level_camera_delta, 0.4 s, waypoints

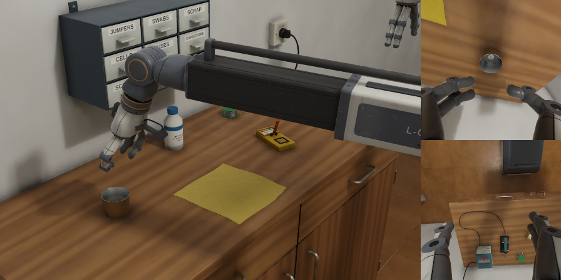R 527 388 1415, 0 100 0, -65 0 -76, 126, tips 0 -75 146, 12 74 147, -12 74 147. L -200 547 996, -32 93 15, -42 0 -91, 48, tips 0 33 129, 12 -32 131, -12 -32 131. Camera 685, 0 45 90, 100 0 0

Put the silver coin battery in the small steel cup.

done
